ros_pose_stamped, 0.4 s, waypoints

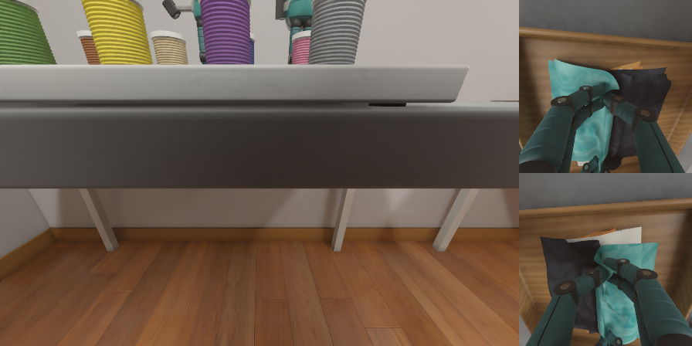R 607 -76 45, 13 0 -99, -99 -2 -13, 0, tips 0 -5 146, 12 6 147, -12 6 146. L 612 94 46, 14 0 -99, 99 1 14, 0, tips 0 4 146, 12 -8 146, -12 -8 147. Base. Head 0 23. Camera 176 0 3, 92 0 -39, 0 -100 0
right_pose: {position: {x: 0.6075, y: -0.0758, z: 0.0449}, orientation: {x: -0.711, y: 0.700, z: -0.048, w: 0.045}}
right_gripper: {position: 0.0000}
right_thumb: {thumb_x: 0.0000, thumb_y: -0.0048, thumb_z: 0.1458}
right_index: {index_x: 0.0115, index_y: 0.0056, index_z: 0.1466}
right_middle: {middle_x: -0.0115, middle_y: 0.0063, middle_z: 0.1465}
left_pose: {position: {x: 0.6121, y: 0.0937, z: 0.0463}, orientation: {x: 0.702, y: 0.709, z: 0.046, w: 0.050}}
left_gripper: {position: 0.0000}
left_thumb: {thumb_x: 0.0000, thumb_y: 0.0039, thumb_z: 0.1456}
left_index: {index_x: 0.0115, index_y: -0.0078, index_z: 0.1462}
left_middle: {middle_x: -0.0115, middle_y: -0.0080, middle_z: 0.1467}
base: {forward: 0.0000, left: 0.0000, turn_left: 0.000}
head: {pan: 0.002, tilt: 0.400}

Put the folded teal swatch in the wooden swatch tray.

right_pose: {position: {x: 0.6091, y: -0.0758, z: 0.0470}, orientation: {x: -0.708, y: 0.703, z: -0.048, w: 0.046}}
right_gripper: {position: 0.0369}
right_thumb: {thumb_x: 0.0000, thumb_y: -0.0272, thumb_z: 0.1453}
right_index: {index_x: 0.0115, index_y: 0.0260, index_z: 0.1465}
right_middle: {middle_x: -0.0115, middle_y: 0.0255, middle_z: 0.1463}
left_pose: {position: {x: 0.6132, y: 0.0936, z: 0.0487}, orientation: {x: 0.702, y: 0.709, z: 0.046, w: 0.050}}
left_gripper: {position: 0.0363}
left_thumb: {thumb_x: 0.0000, thumb_y: 0.0271, thumb_z: 0.1452}
left_index: {index_x: 0.0115, index_y: -0.0256, index_z: 0.1465}
left_middle: {middle_x: -0.0115, middle_y: -0.0256, middle_z: 0.1464}
base: {forward: 0.0005, left: 0.0010, turn_left: 0.000}
